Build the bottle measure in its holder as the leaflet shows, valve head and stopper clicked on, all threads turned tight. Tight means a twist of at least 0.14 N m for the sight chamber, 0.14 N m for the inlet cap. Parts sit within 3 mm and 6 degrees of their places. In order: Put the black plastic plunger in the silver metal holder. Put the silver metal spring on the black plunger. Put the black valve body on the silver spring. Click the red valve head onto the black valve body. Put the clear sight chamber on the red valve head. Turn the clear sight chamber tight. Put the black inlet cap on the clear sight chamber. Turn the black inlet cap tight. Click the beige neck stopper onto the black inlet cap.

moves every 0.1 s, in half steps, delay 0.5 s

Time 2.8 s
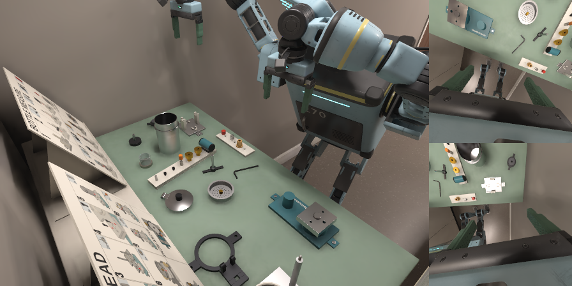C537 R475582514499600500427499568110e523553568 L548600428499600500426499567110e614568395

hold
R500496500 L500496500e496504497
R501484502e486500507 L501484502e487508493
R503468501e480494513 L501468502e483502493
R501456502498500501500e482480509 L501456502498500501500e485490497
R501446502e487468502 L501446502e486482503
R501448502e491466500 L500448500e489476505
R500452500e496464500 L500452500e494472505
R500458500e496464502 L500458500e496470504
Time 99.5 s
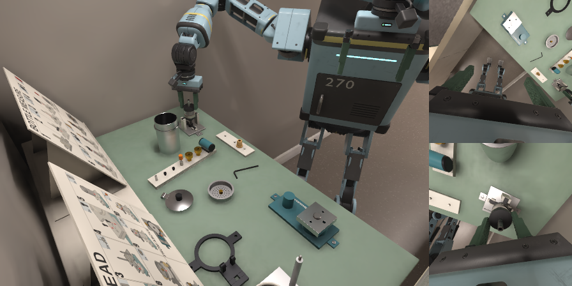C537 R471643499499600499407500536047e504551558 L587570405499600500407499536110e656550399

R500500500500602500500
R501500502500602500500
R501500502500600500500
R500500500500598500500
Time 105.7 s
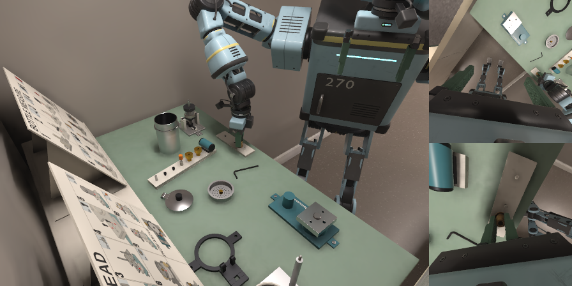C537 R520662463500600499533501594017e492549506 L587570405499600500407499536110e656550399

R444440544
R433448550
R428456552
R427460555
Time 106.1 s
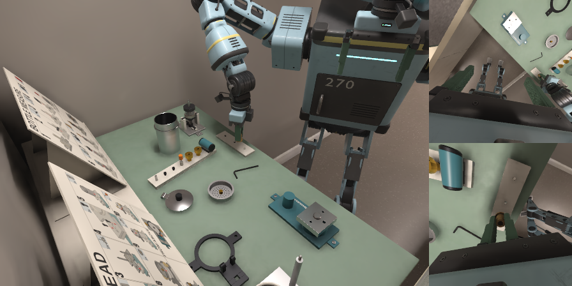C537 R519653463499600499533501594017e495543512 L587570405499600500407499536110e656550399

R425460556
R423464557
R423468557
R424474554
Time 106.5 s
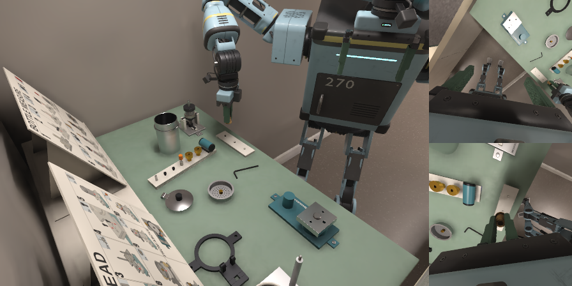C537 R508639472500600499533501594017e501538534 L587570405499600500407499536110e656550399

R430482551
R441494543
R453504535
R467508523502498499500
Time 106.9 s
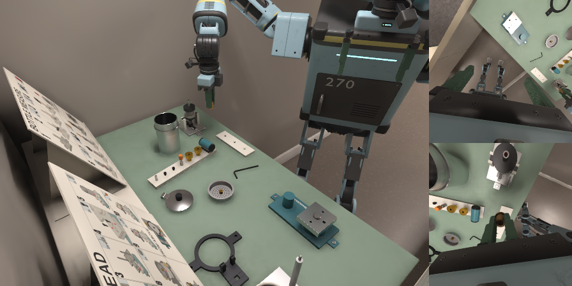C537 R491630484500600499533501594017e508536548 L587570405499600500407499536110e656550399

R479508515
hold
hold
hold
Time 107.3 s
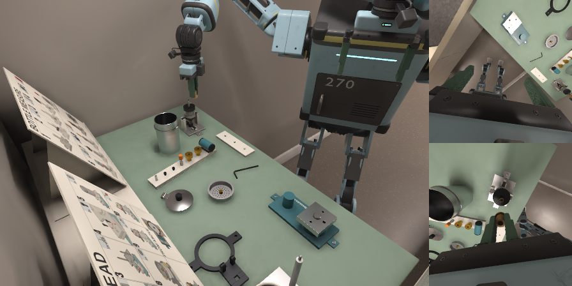C537 R476626495499600499534501594017e511537555 L587570405499600500407499536110e656550399

R500500500
R500502500
R500510500
R500518500
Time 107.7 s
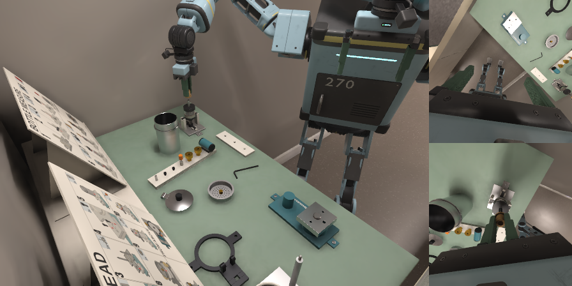C537 R471628499500600500533500594017e510539556 L587570405499600500407499536110e656550399

R500522500
R500520500
R500514500
R500508500
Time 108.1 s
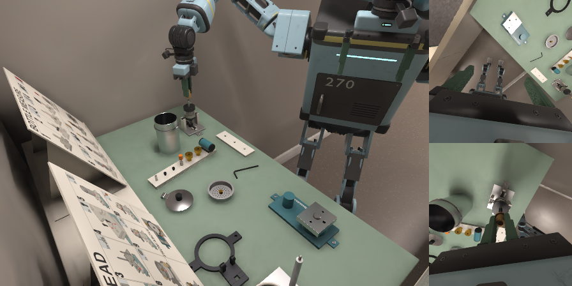C537 R471628499500600500533500594017e510539556 L587570405499600500407499536110e656550399

hold
hold
hold
R500514500
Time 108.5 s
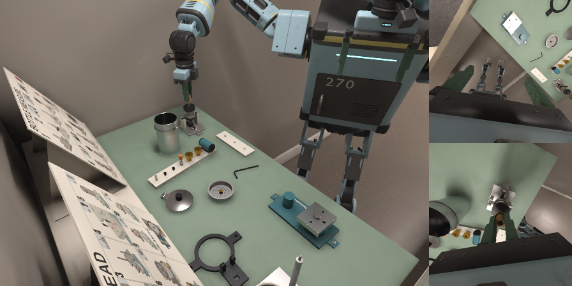C537 R471632499500600500533500594017e509540555 L587570405499600500407499536110e656550399

R500526500
R500528500
R500520500
R500516500
R501516502
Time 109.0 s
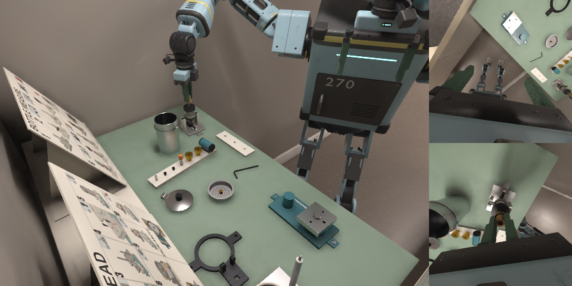C537 R471633499500600500533500594017e508541555 L587570405499600500407499536110e656550399

R501522502
R501526502
hold
hold
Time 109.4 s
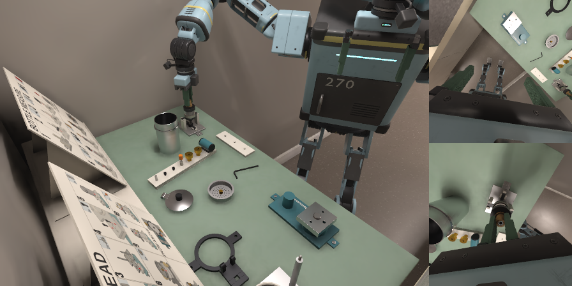C537 R471638499500600500533500594017e506543554 L587570405499600500407499536110e656550399

R502516499
R502508499
hold
hold
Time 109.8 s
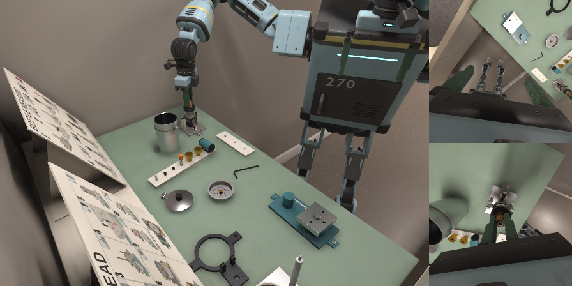C537 R471639499499600500533501594017e506543554 L587570405499600500407499536110e656550399

hold
hold
R500504500499500498521
R500500500
hold
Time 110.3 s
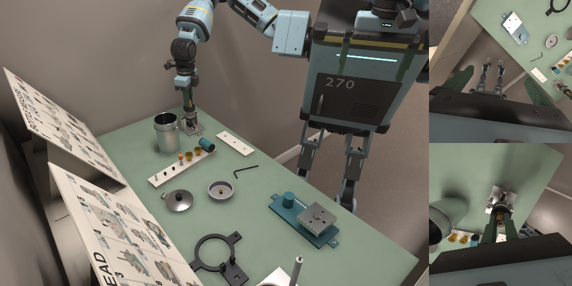C537 R471639499499600500533500594017e506543554 L587570405499600500407499536110e656550399

hold
hold
hold
hold
hold
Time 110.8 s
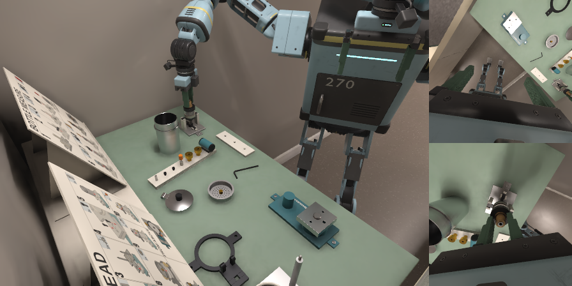C537 R471639499500600500533501595035e506543554 L587570405499600500407499536110e656550399

R500474500
R504446503500500500532
R514424511
R530418523
R547426535e566474547
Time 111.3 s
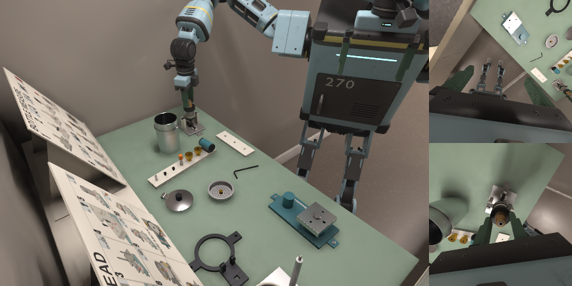C537 R471639499500600499533501594038e506543554 L587570405499600500407499536110e656550399

R558438543e567504569
R556454543e555528573
R547466539e542536564
R533480526e527530545
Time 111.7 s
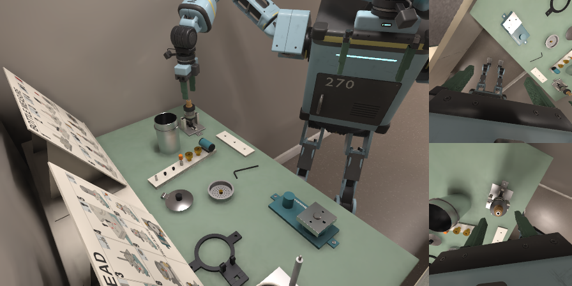C537 R473626501499600499533501594068e511538557 L587570405499600500407499536110e656550399

R521490514e515520526
R510496506e508510512
R504498503e502502504
hold
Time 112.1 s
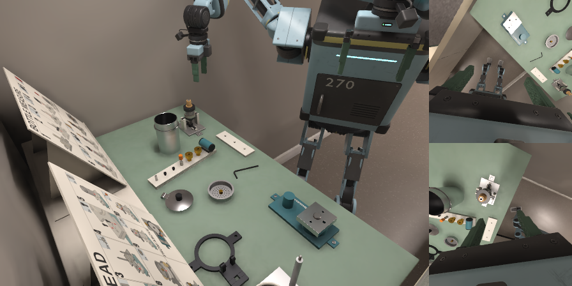C537 R485614510499600499533501594070e526538570 L587569405499600500407499536110e656550399

hold
hold
hold
hold
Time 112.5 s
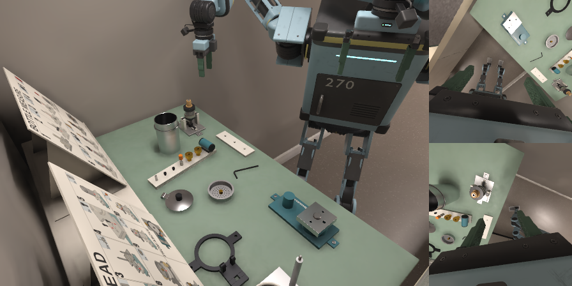C537 R489611513499600499533501594070e530543577 L587570405499600500407499536110e656550399

hold
hold
hold
hold
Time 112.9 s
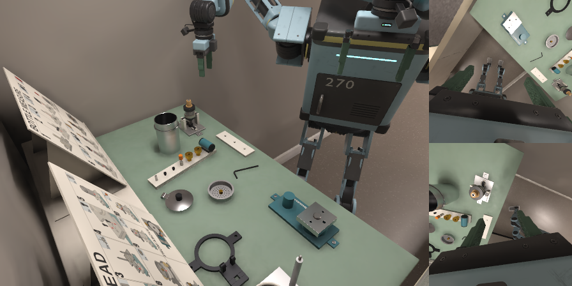C537 R489611513500600500533501594070e530543577 L587570405499600500407499536110e656550399

hold
hold
hold
hold
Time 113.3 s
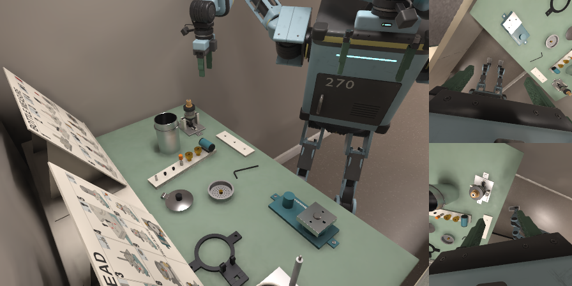C537 R489611513500600500533501594070e530543577 L587570405499600500407499536110e656550399

hold
hold
hold
hold
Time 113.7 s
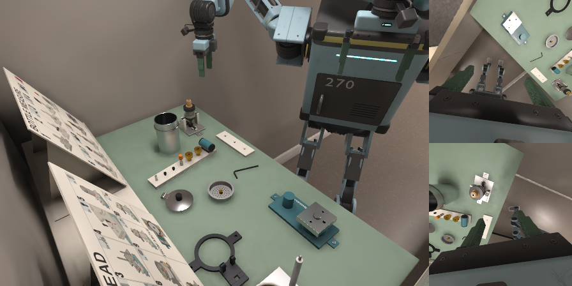C537 R489611513500600500533501594070e530543577 L587570405499600500407499536110e656550399

done
